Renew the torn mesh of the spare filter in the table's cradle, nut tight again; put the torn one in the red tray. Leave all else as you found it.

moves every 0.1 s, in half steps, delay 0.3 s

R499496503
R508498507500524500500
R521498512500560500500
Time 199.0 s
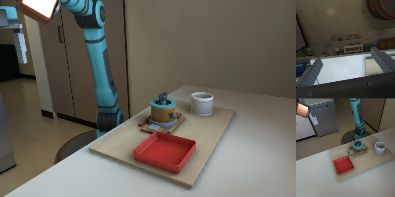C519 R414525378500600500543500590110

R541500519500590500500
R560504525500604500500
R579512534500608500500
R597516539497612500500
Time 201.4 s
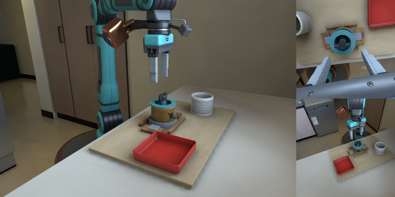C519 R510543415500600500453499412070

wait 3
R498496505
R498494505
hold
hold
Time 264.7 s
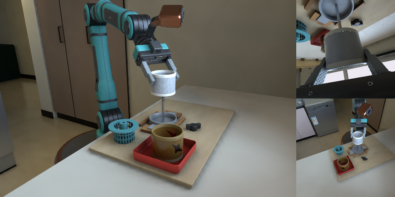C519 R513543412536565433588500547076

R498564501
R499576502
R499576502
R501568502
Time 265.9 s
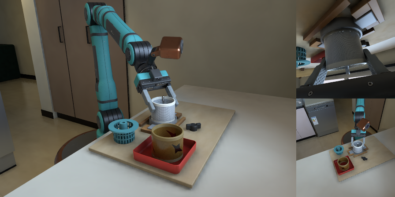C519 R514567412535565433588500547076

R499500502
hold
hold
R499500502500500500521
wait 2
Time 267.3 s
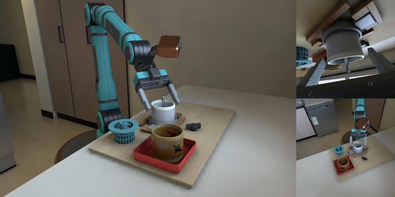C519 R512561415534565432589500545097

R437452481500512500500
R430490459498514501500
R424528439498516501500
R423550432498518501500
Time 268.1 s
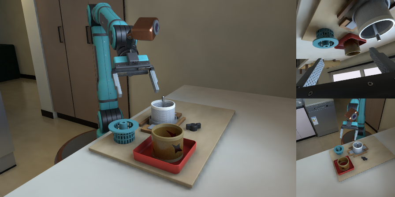C519 R491554405523565428595500530104

R466518475498504501500
R479506486
R488502495
hold
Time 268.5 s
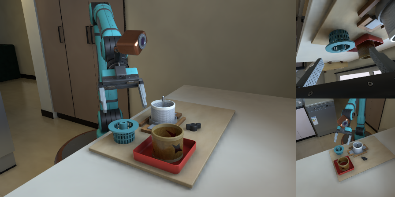C519 R483561397520565427597500526104

hold
hold
hold
hold
hold
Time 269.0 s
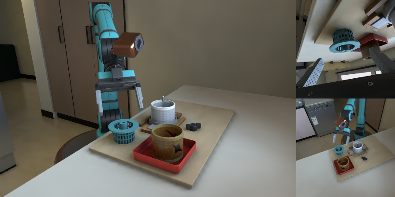C519 R481561396519565426597500525104

hold
R502512492
R505526481
R508540468
R508540466
R508536466
R507526471
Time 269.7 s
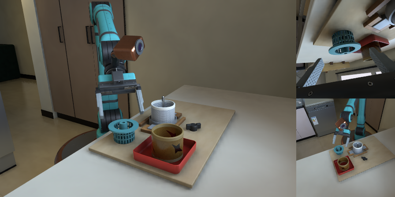C519 R482565393519565426597500525104

R505518481
R503510489500500500488
R502504495
hold
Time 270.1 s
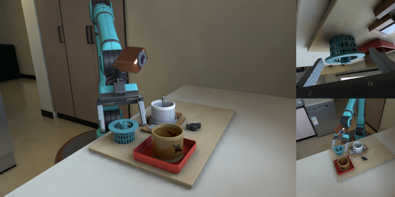C519 R484571388519565426597500525104

hold
hold
R499498503500500500488
hold
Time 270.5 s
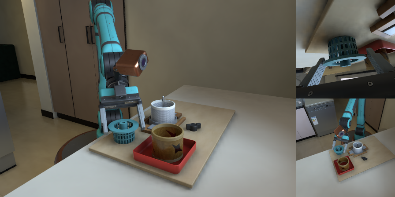C519 R484572387519565426597500525092

hold
hold
R499498503500500500497
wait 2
R499478503
R502456503
R513432516499496498500
R531422531499492498500
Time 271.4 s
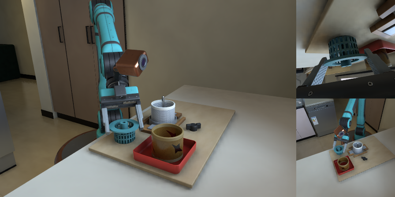C519 R484572387519565426597500525082

R549420548500488500500
R566418560498484501500
R575422568498480501500
R578426571499480498500
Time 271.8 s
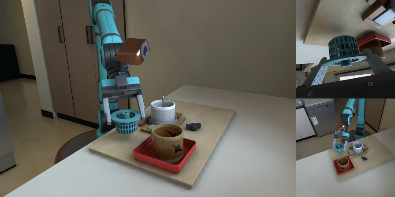C519 R488562390521565427596500528082

R577438571500480500500
R577448568499482498500
R568470562500486500500
R556488553501490497500
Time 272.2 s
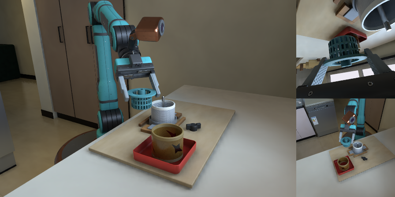C519 R500549401529565429593500538082

R536508535502492499500
R519516519
R507514508
hold
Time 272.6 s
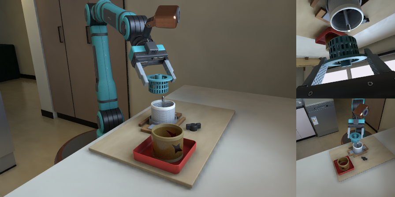C519 R512544411534565432589500545082

hold
hold
R498504501
R498512501
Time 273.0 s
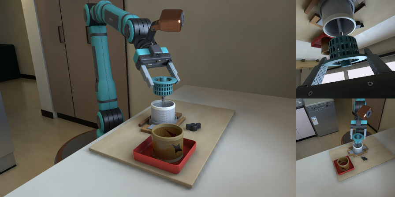C519 R514546412535565433589500547082

R498520501
R498524501
R498532501
R499542502
R499550502
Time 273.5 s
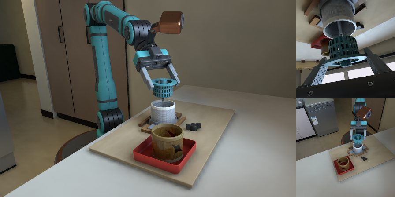C519 R514548412535565433588500547082

R499554502
R498546501
R499538502
R499528502
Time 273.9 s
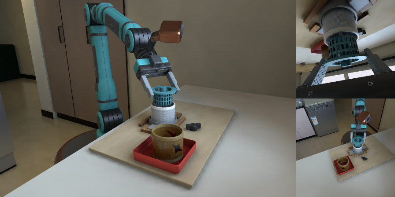C519 R514557412535565433588500547082

R499520502
R498512501
hold
hold
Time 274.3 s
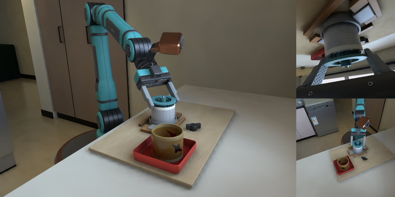C519 R514563412535565433589500547082

R499498502500500500522
hold
hold
hold
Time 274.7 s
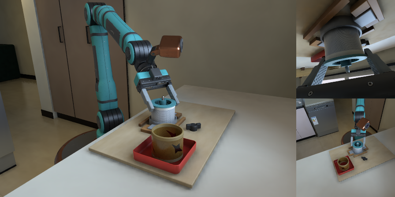C519 R514565412535565433589500547082

R497494503
R494480510501498502500
R496462514504494505500
R511450509513482515500
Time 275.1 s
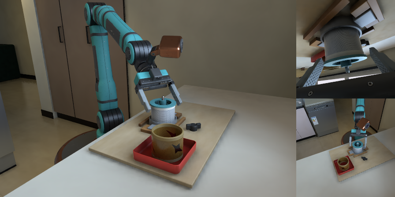C519 R514565412535565433588500547104

R531454498522470527460
R551468482531460537460
R558484475538454542460
R559498471540450546481
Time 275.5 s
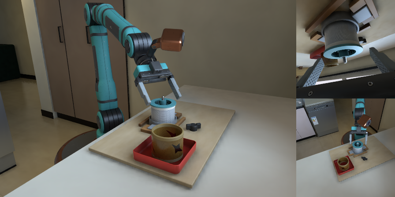C519 R514559414536570438586503552104

R555508471541450546500
R553518472539450547500
R551524470538450545500
R543534474536456541500
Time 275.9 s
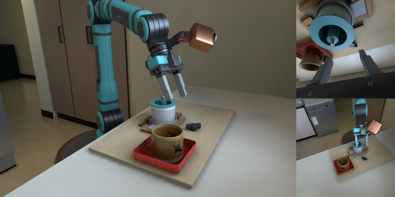C519 R524557409528589464566509574060

R536542479531462534500
R520540489523474525500
R510530497513484515500
R502516501507492508500
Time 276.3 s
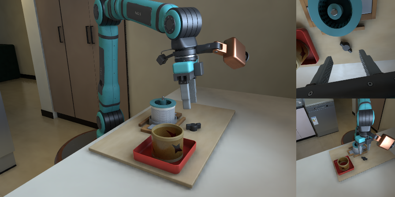C519 R533563404507600493538503593060

hold
hold
hold
hold
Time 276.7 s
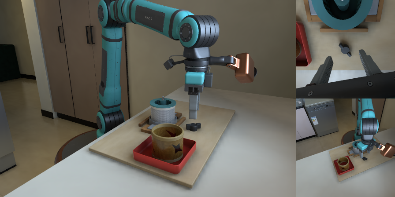C519 R535567403500600500530500595060

R499518503499502498486
R499538503
R499552503
R501548502
R499536503
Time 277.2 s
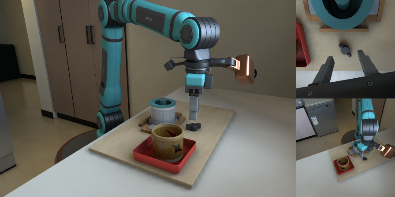C519 R535569403500600500531500595046

R499522503500500500487
R499510503
R499504503
hold
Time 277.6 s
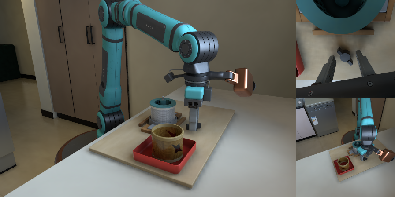C519 R535577403500600500531500595036

R499498503498500501482
hold
hold
hold
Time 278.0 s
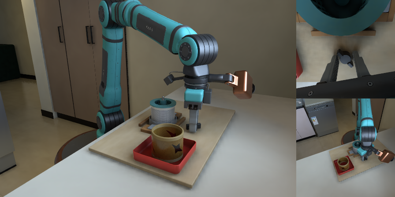C519 R535579403500600500531500595024

hold
R499498503500500500490
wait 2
R499478503500498500500
R499458503500490500500
R497440503500464500500
R495436504500434500500
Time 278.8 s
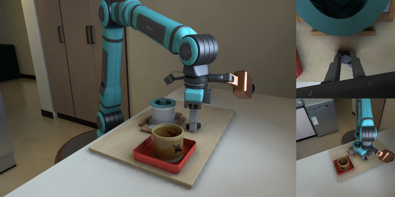C519 R535579403500600500531500595022

R491436506500414500500
R487436510500408500500
R480438514500406500500
R473440516500406500500
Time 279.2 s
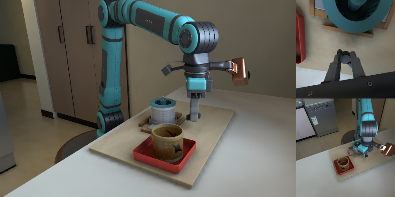C519 R534568403500600500499500600022

R467444519500406500500
R463450522500406500500
R456458526501406503500
R452464527500406503500
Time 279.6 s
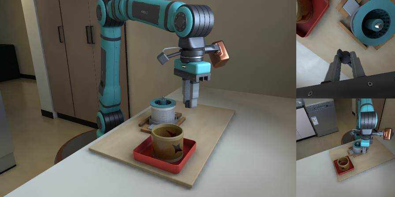C519 R531559405501600499451501587022

R449472529500406503500
R446480531501406502500
R446492532500408500500
R448502531500414500500
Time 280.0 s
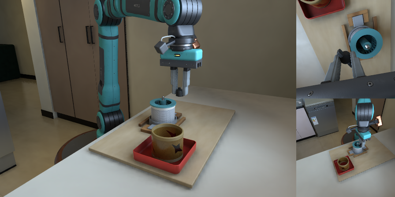C519 R522552410500600500408500540022

R463510523500428500500
R476514516500448502500
R489510507500470502500
R495504505
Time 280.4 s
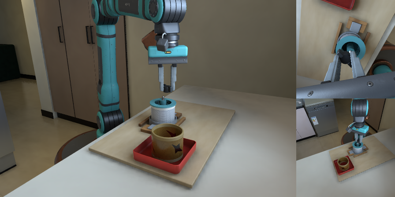C519 R514551414501600500400501493022

hold
hold
hold
R497504503
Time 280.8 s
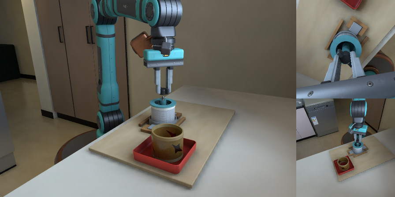C519 R512553415500600500403500475022

R497510503
R497516503
R500514502
R500514502
R500512502
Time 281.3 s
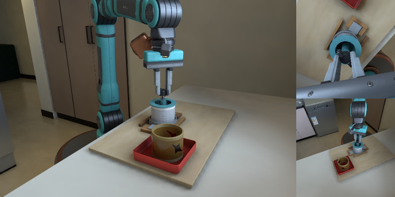C519 R512555415500600500403500475022

R499508504
hold
hold
R499502504500546500500
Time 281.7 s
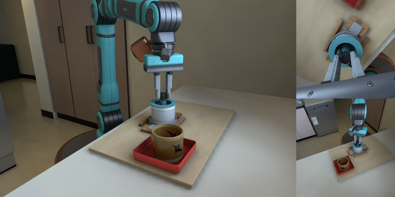C519 R512557415500600500403500475022

R499502504500592500500
R499502504500628500500
R500502502500636498500
R498502502500638498500
R499502503499638498500
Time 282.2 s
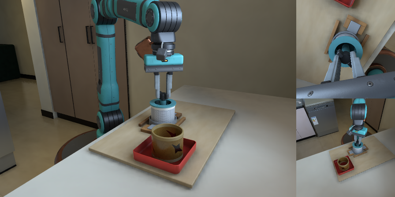C519 R512557415500600500400500497022

R499502503500638500500
R499502504500638500500
R498502503500638500500
R499502504498638499500
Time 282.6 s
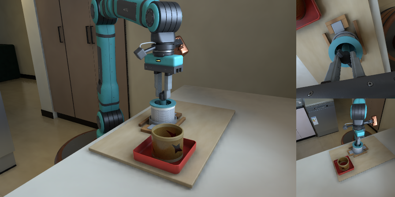C519 R512557415500600500438500578022

R499502504500638500500
R498502504500638500500
R499502502500638500500
R499502503500636500500
